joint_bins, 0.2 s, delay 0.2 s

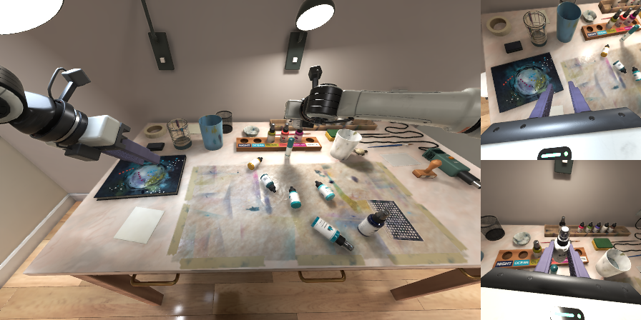R joints 105 39 -107 98 -138 67 86, 690 -236 182, 82 -18 -54, -22 -98 0, 32. L joints 72 65 -52 123 81 -84 -134, 482 236 173, 47 -24 -85, -17 -97 18, 40. Torso joints 263. Base. Head -2 42. Camera 154 -3 459, 74 -2 -67, -3 -100 0

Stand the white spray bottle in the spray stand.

115 134 127 111 121 107 122 57 128 128 128 128 128 128 128 79 128 128 128 128 128 128
